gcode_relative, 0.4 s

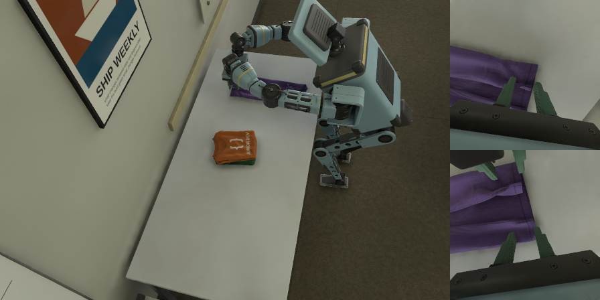R 685 -58 52, 0 25 -97, 100 0 1, 36. L 680 59 53, 1 -4 -100, 100 -1 1, 36. Base. Camera 194 1460 1638, 22 -51 -83, -96 -26 -10

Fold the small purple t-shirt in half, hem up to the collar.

T1 G91 G1 X0.1 Y0.3 Z-22.2
T2 G91 G1 X-2.3 Y-0.3 Z-21.6
